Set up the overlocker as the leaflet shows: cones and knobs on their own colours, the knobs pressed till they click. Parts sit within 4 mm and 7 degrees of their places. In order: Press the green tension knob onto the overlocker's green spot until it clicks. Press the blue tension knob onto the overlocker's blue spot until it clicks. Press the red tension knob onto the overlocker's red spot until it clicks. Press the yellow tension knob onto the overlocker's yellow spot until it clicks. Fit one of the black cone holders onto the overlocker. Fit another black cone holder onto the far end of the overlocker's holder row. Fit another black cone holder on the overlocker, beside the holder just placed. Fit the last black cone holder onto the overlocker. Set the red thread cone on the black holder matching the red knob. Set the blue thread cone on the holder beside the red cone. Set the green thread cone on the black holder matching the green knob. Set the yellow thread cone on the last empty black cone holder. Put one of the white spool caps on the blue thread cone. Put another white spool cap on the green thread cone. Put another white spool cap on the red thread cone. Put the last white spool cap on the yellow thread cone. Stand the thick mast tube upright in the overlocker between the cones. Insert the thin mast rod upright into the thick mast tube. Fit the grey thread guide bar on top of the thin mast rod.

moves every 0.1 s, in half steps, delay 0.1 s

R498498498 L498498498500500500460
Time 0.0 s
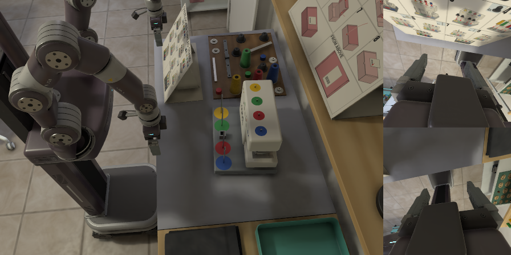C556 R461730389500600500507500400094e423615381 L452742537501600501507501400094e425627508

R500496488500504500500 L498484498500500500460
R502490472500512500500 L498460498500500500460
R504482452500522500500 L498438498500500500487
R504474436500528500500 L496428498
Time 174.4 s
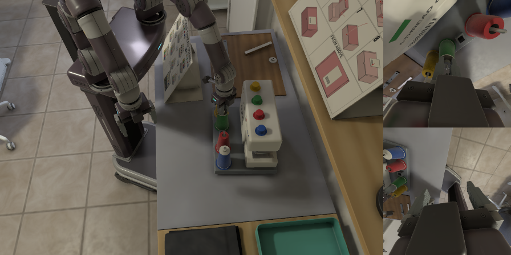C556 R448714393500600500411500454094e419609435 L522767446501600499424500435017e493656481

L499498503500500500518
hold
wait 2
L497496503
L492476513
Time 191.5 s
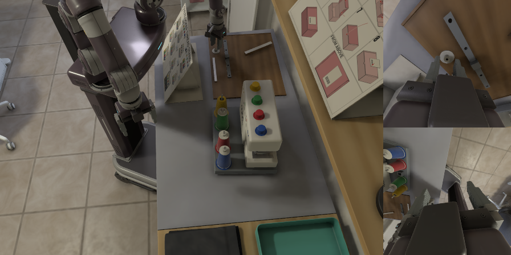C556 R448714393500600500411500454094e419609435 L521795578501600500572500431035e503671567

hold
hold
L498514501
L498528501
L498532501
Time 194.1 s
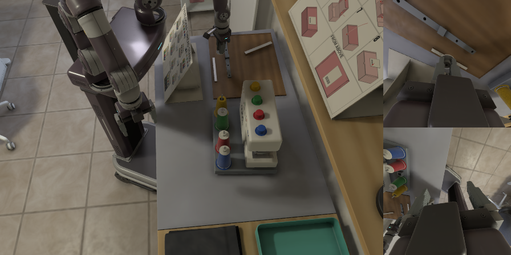C556 R448714393500600500411500454094e419609435 L526776546501600501534500406016e504652542

L508462414498538501500
L506464413498538501500
L504464414498538501500
L502466415498538501500
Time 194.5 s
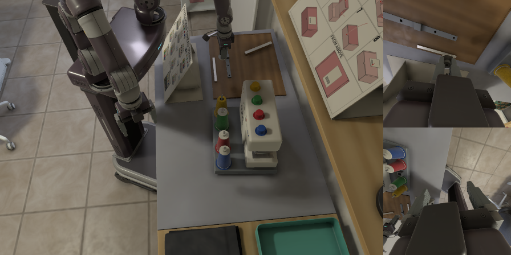C556 R448714393500600500411500454094e419609435 L527770531501600501511500401016e503647533

L501466413498540501500
L499468411498540501500
L498468410498538501500
L497468408498538501500
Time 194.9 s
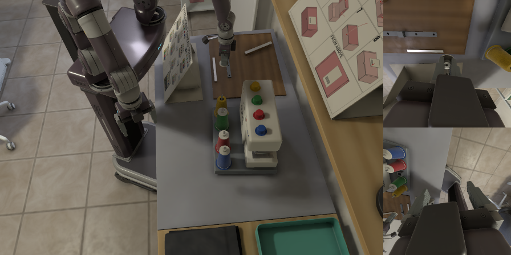C556 R448714393500600500411500454094e419609435 L527763512501600500483501401016e499643521

L496468404498538501500
L493470401498538501500
L490472398498538501500
L487476396498538501500
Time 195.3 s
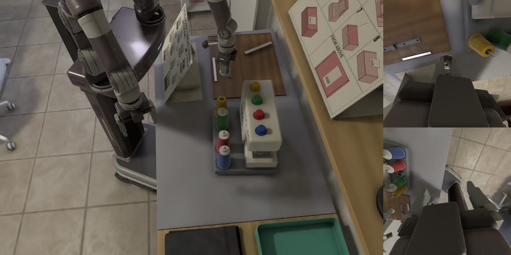C556 R448714393500600500411500454094e419609435 L526757492501600500458501409016e495640510

L488478392498536501500
L485488397498534501500
L485500408498528501500
L487514432498520501500
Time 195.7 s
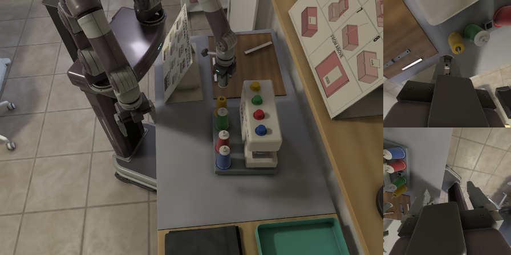C556 R448714393500600500411500454094e419609435 L523754469501600500435500424016e490641497

L492524465
L498524488497504499500
hold
L498502501
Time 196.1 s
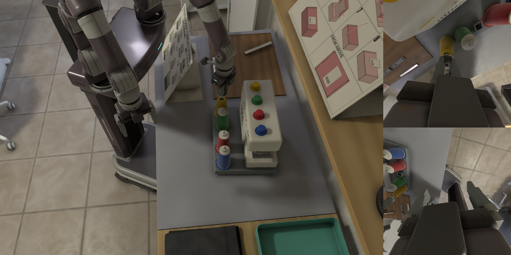C556 R448714393500600500411500454094e419609435 L522758464501600499432500427016e491645493

L498498501500500500500
hold
hold
L499500503
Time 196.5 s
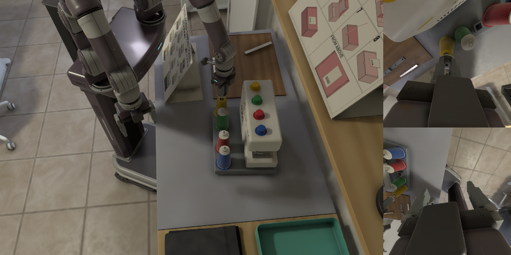C556 R448714393500600500411500454094e419609435 L522758463501600499432500427016e491645493

hold
L499502504
L500504506
L500508506
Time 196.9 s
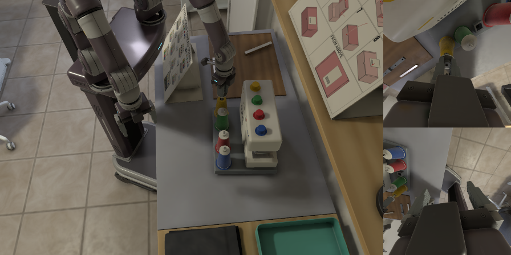C556 R448714393500600500411500454094e419609435 L522758464501600499432500427016e491645493

L499508504
L499510503
L498510501
L497510503
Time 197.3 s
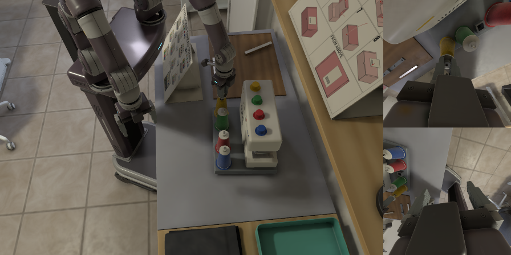C556 R448714393500600500411500454094e419609435 L522761464501600499432500427016e492647493

Re500498500 L499510503e498514501
L499510503
L499510503
L499510503
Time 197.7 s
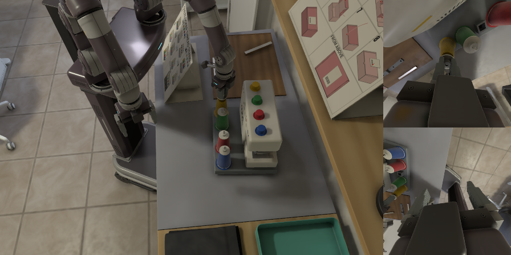C556 R448714393500600500411500454094e419609435 L522763464501600499432500427016e492650492

L499510503
L499510503
L499510503
L499510503
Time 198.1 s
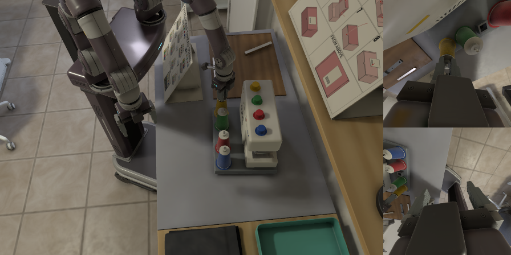C556 R448714393500600500411500454094e419609435 L522766464501600499432500427016e493651492

L499510503
L499506503
hold
hold
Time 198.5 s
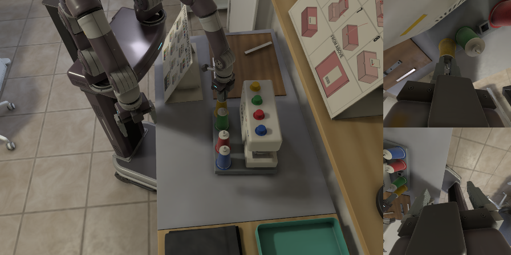C556 R448714393500600500411500454094e419609435 L522767464501600499432500427016e493652491

R485498495500506500500 L499500503500500500519
R472498486500514500500 L496498506
R462498482500520500500e493496492 L484484516
R459498480500520500500e494492489 L476470534499498498500
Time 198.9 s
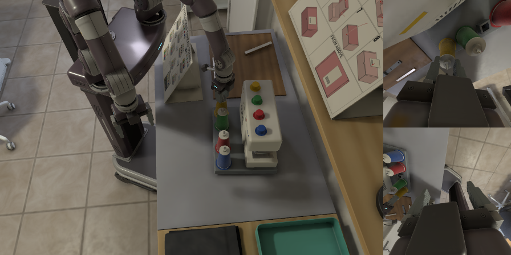C556 R444714391500600500408500460094e419609435 L522767465501600499432500427035e493652491

R465498485498516501500 L485470560499486498500
R476498491498512501500 L506478578497474497500
R489498498 L531494582497468497500
R496498501 L550508578496464495500
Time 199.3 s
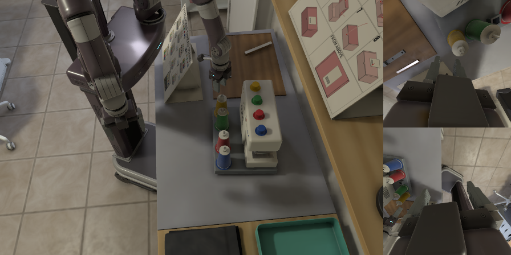C556 R438714387501600500405501470094e418608433 L521762477503600498441500419035e492645498

L560518570498462494500
L567522565498462494500
L571526564497462492500
L574530565497462491500
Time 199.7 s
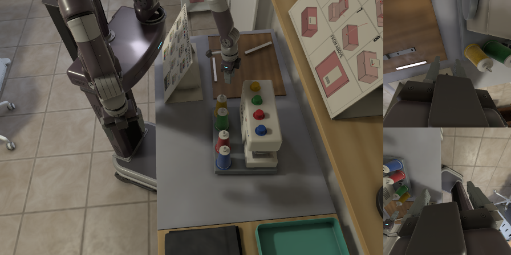C556 R438714387500600500405500470094e417608433 L536767493507600496468499405035e501648509

L577534569497464491500
L581536569497466492500
L581540569498468494500
L581542567500472494500
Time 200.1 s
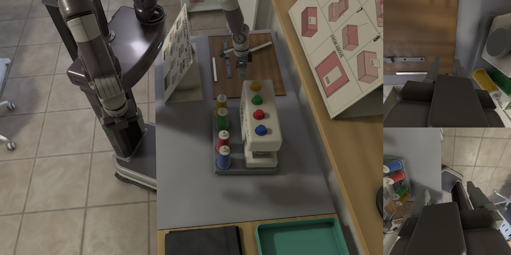C556 R438714387500600500405500470094e417608433 L550773505512599496489498401035e508655516

L580544565501478496500
L577544564501480497500
L570544560501484497500
L561544553501486497500
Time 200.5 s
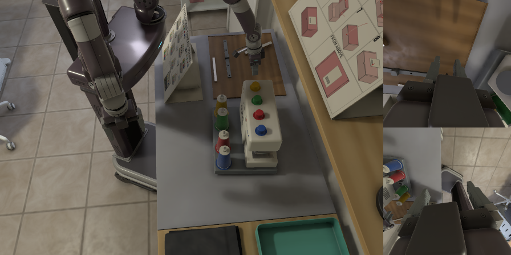C556 R438714387500600500405500470094e417608433 L566783519514599498505498400035e516668524

L542538536501490497500
L525528523
L510514511499498498500
L503504503
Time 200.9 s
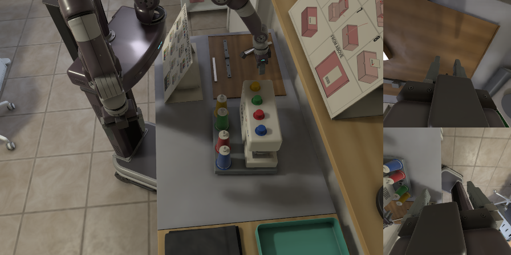C556 R438714388500600500405500470094e417608433 L574790525514599499511498401035e520680529

hold
hold
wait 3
R496498501
hold
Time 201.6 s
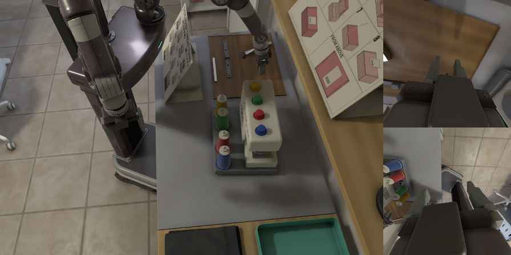C556 R438714388500600500405500470094e417608433 L575790525515599499511497401035e521681529

hold
hold
B501504500
B504516500
B507529500
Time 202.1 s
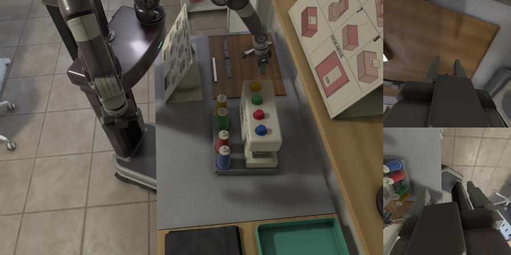C556 R438714388500600500405500470094e418608434 L575790526515599499511497401035e521681529

B508535499
B507529500
B504515500
R490502489
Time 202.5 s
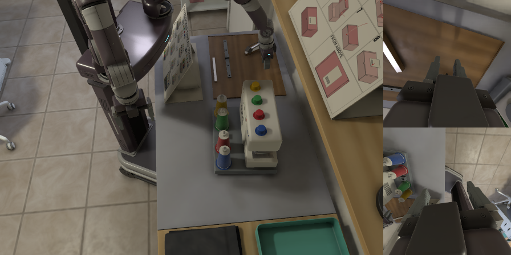C556 R446713399500600499405500470094e425608444 L583791537514599499511497401035e528681539

hold
hold
hold
hold
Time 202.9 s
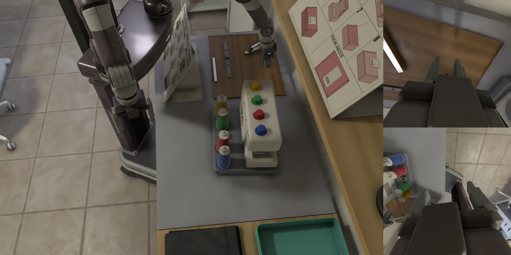C556 R445714397501600500405501470094e425608444 L582789535515599499511498401035e529680540

hold
hold
hold
hold
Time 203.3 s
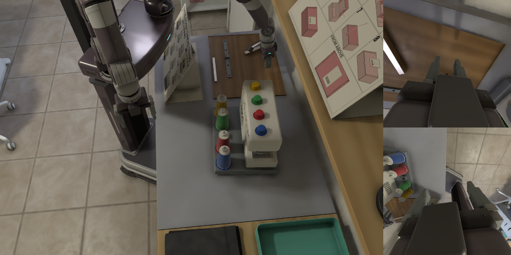C556 R446713399500600500405500470094e425608445 L583790537515599499511497401035e529681540

hold
R499500503 L499500503
R499504503e500506500 L501506502e500508500
R498508501e500510500 L498508501
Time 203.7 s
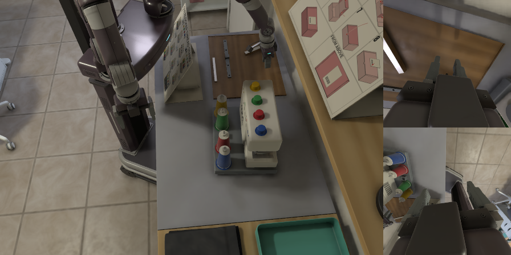C556 R446714399500600500405500470094e425608444 L583790536515599499511497401035e529681540

L497504499
hold
hold
hold
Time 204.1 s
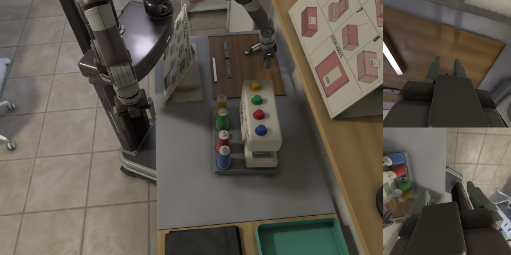C556 R446715398500600500405500470094e425609445 L583791536515599499511497401035e529682540

L499500504
L502504516499498492500
L502510529500494483500
L502518535500494475500
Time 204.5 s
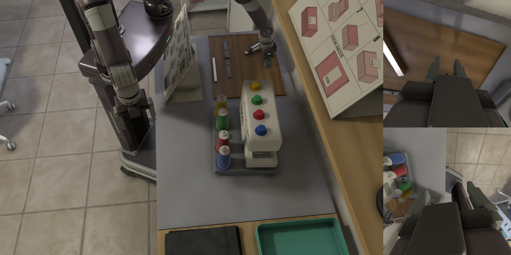C556 R446715398500600500405500470094e425609444 L583792539518598499512497401035e529682541

L503520533500494470500
L502520525500496475500
L507516513499498485500
L511504502499494503500
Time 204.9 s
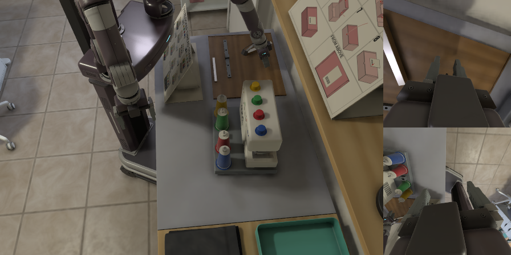C556 R446715399500600500405500470094e425609444 L584797544535594500515494401035e526684544

L516492503500488519500
L516490535500482523500
L519496572500480519500
L530500591503490514500
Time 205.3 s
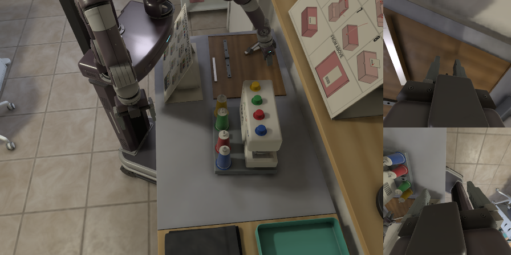C556 R446715398500600500405500470094e425609444 L588796549524597502525496403035e529687546

L543500593506502511500
L550494588506500506500
L549486580503490501500
L525482572499478503500
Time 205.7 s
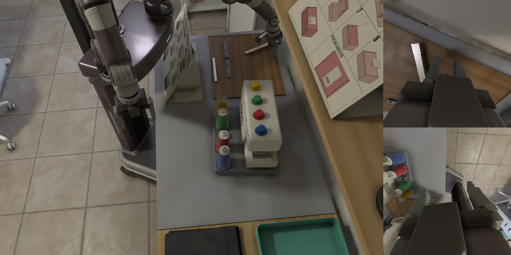C556 R446715399500600500405500470094e425609444 L597796568517598505528500404035e531697555

L495484563498472505500
L469480557498476505500e505466532
L458478551499484504500
L468492535500494500500
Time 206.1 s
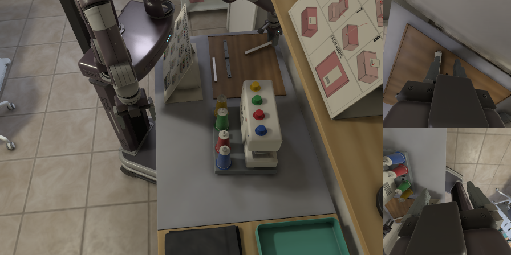C556 R446715399500600500405500470094e426609444 L594792582512599506545500411035e531697564

L483510517501500497500
L494510506
L498504501
hold
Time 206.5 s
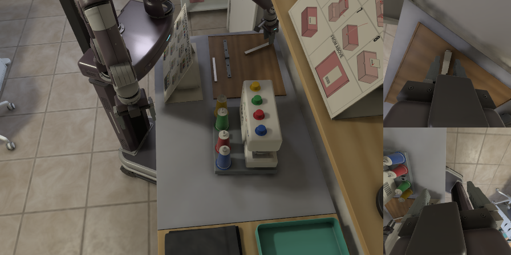C556 R446715399500600500405500470094e426609444 L592794585513599506545500411035e530696566

hold
hold
hold
L497512499
L497528499
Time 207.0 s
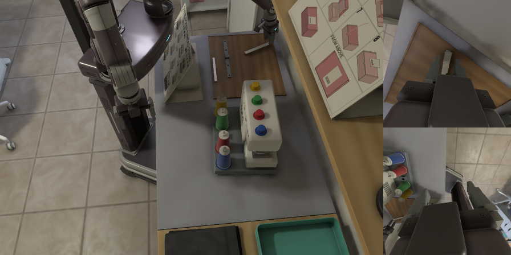C556 R446715399500600500405500470094e426609444 L592794585513599506545500411035e530696566

L497534499
L497530499
L497516499
hold
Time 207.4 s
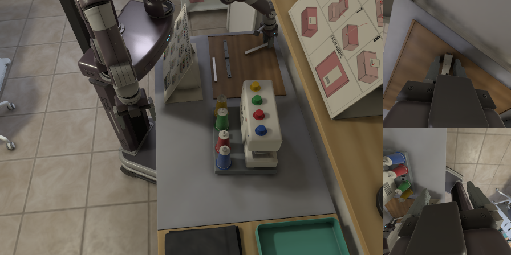C556 R446715399500600500405500470094e426609444 L592801584513599506545500411035e529705565

hold
hold
L498498501500500500472
hold
hold
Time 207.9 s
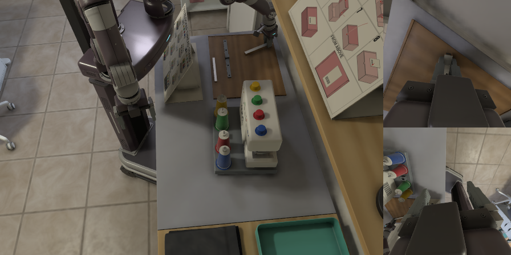C556 R446715399500600500405500470094e426609444 L592801584513599506545500411017e529706565

hold
L495488498
L487468492
L469454483501502496500
L444456473501506485500
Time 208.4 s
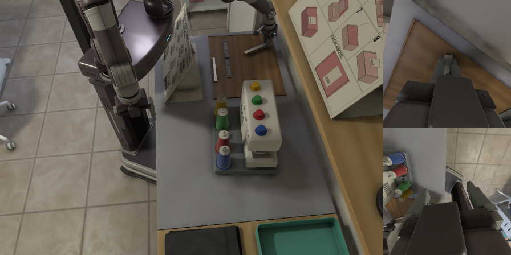C556 R446715399500600500405500470094e426609444 L591798584514599507545500411017e530694565

L437456465502510476500
L453452461507512470500
L476446462510512469500
L487444464510510467500
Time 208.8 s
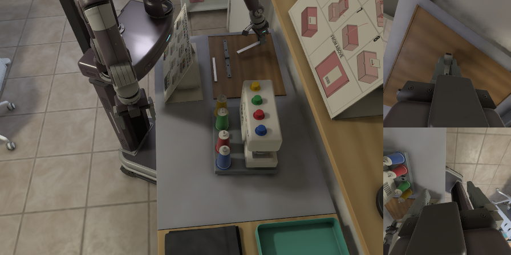C556 R446715399500600500405500470094e426609444 L581789577533594509538495407017e526674562

L492442465509510465500
L493442467509510465500
L493442467509512465500
L493440467510512463500
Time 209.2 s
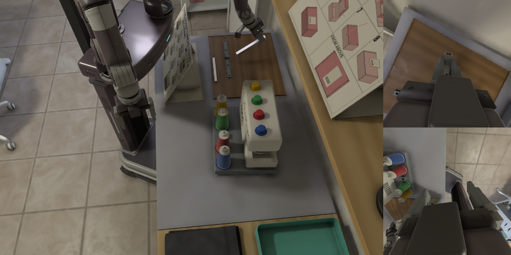C556 R446715399500600500405500470094e426609444 L579778570553584511530494405017e522666558

L493438467510512463500
L491434463508512463500
L490430459509512465500
L490426453509514465500
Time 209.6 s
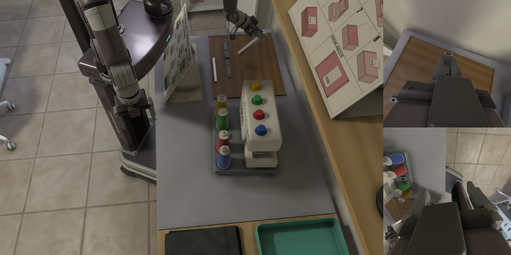C556 R446715399500600500405500470094e426609444 L577764562576564511519494402017e515659552

L490422446509518465500
L491420438507520466500
L491420427507522470500
L494424415505524477500
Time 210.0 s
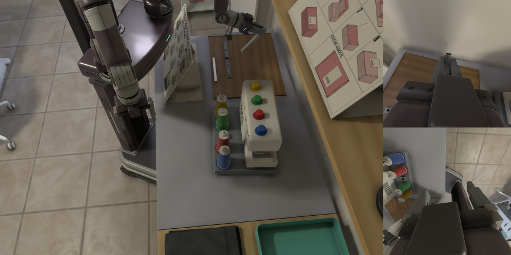C556 R446715399500600500405500470094e426609444 L575750552588546506508497400017e512655548

L501434413503524480500
L513446415502522480500
L522462429500520483500
L523476450500514489500
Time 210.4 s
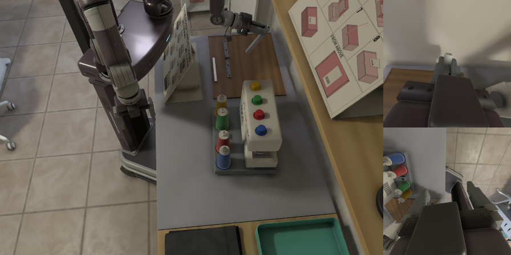C556 R446715398500600500405500470094e426609444 L574736534594532493492500400017e508650540

L517488471501508496500
hold
hold
L498498501
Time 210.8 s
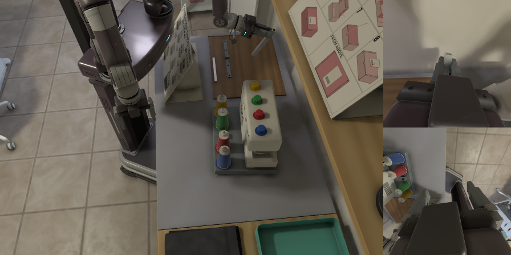C556 R446715398500600500405500470094e426609444 L578733527595528486486501401017e508650537

hold
B500498501
B499493504
B498485509
B497475514
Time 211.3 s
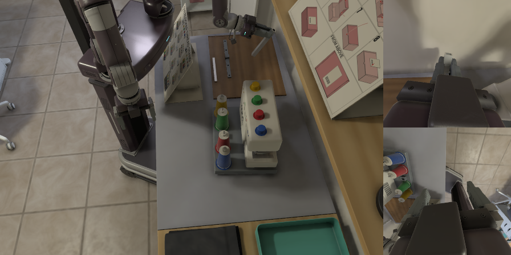C556 R446715398500600499405500470094e425609443 L578733527595528487486501401017e507650537

B496467518
B494459522
B494452526
B494446530
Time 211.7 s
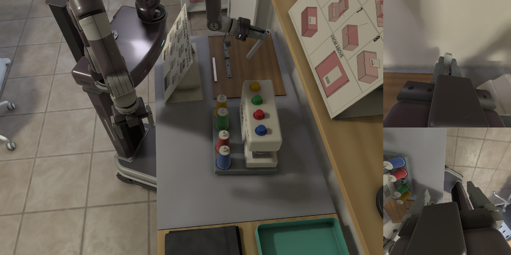C556 R445715388500600500406500465094e422609432 L570733523596528491491501400017e499650529

B493441534
B492436536
B492432538
B492428539
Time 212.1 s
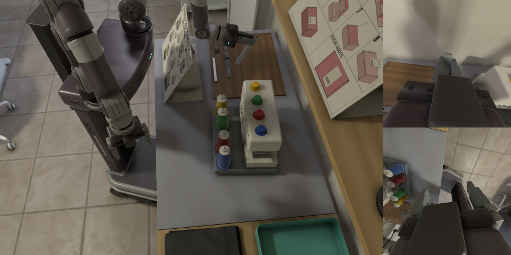C556 R445715369500600500410500456094e418609411 L556733516596528500500501400017e485650515

B492428540
B492426541
B493427541
B493429539
